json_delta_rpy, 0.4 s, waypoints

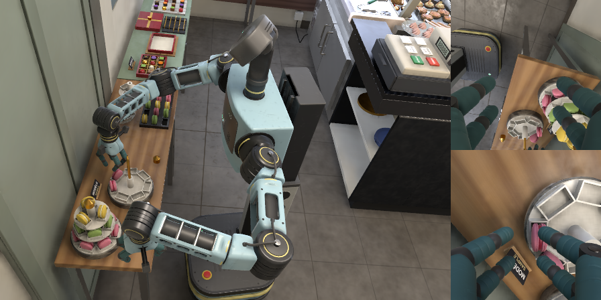R 511 -65 100, 0 0 -100, -76 64 0, 25, tips 18 -20 131, 19 21 131, -19 20 131, -19 -20 131. L 411 374 241, 2 -21 -98, 99 11 0, 63, tips 19 40 131, 19 -40 131, -19 -40 131, -19 40 131. Base. Camera 378 896 1203, -19 -66 -73, -98 16 11

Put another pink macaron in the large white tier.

{"right": {"position": {"x": -68.9, "y": -156.9, "z": 6.8}, "rotation": {"roll": 0.0, "pitch": -0.2, "yaw": 13.0}, "thumb": {"thumb_x": 0.0, "thumb_y": -0.1, "thumb_z": 0.0}, "index": {"index_x": 0.0, "index_y": 0.1, "index_z": -0.1}, "middle": {"middle_x": 0.0, "middle_y": 0.2, "middle_z": -0.1}, "ring": {"ring_x": 0.0, "ring_y": -0.4, "ring_z": -0.1}}, "left": {"position": {"x": -0.3, "y": -0.8, "z": 0.4}, "rotation": {"roll": 0.1, "pitch": 0.0, "yaw": 0.0}, "thumb": {"thumb_x": 0.0, "thumb_y": -0.1, "thumb_z": 0.4}, "index": {"index_x": 0.0, "index_y": -0.4, "index_z": 0.0}, "middle": {"middle_x": 0.0, "middle_y": -0.4, "middle_z": 0.0}, "ring": {"ring_x": 0.0, "ring_y": 0.4, "ring_z": 0.1}}, "base": {"forward": 0.0, "left": 0.1, "turn_left": 0.0}}
